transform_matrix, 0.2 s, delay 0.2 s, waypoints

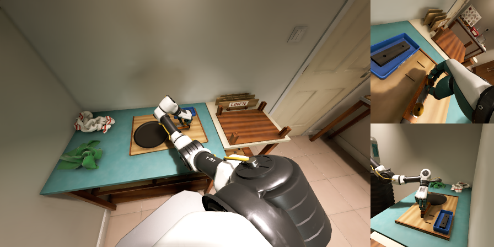R 512 -409 873, 0 1 -100, -31 -95 -1, 17, tips 15 30 124, 23 62 125, 5 63 124, -10 43 56, -22 42 51. Base. Head -38 47. Camera 63 -52 1493, 53 -42 -74, -62 -79 1
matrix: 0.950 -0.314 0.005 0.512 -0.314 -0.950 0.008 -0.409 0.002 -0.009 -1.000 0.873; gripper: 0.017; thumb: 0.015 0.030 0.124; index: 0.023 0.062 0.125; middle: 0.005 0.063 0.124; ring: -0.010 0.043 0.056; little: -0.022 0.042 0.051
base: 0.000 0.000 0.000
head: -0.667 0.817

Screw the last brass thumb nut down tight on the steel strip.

matrix: 0.703 -0.711 0.001 0.510 -0.711 -0.703 -0.001 -0.412 0.001 0.000 -1.000 0.873; gripper: 0.004; index: 0.023 0.063 0.125; middle: 0.005 0.064 0.124; ring: -0.011 0.044 0.055; little: -0.021 0.041 0.051
head: -0.665 0.816
